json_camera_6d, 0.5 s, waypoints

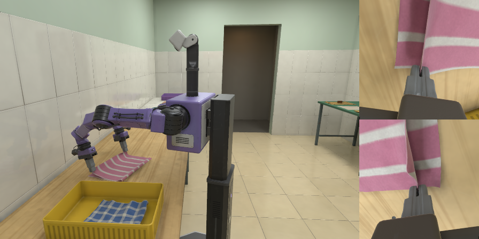R -369 207 1563, 26 96 13, -89 19 41, 2. L -484 277 1278, 26 96 13, 89 -19 -41, 2. Base. Camera 616, -1 -97 -24
{"right": {"position": [-0.369, 0.207, 1.563], "rotation": [-0.369, 0.227, -0.901, -0.892, 0.188, 0.412], "gripper": 0.002}, "left": {"position": [-0.484, 0.277, 1.278], "rotation": [0.367, -0.222, 0.903, 0.892, -0.191, -0.409], "gripper": 0.002}, "base": [0.000, 0.000, 0.000]}

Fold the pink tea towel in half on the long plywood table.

{"right": {"position": [-0.373, 0.212, 1.565], "rotation": [-0.369, 0.228, -0.901, -0.891, 0.189, 0.413], "gripper": 0.000}, "left": {"position": [-0.489, 0.282, 1.281], "rotation": [0.367, -0.221, 0.903, 0.892, -0.190, -0.410], "gripper": 0.006}, "base": [0.000, 0.000, 0.000]}
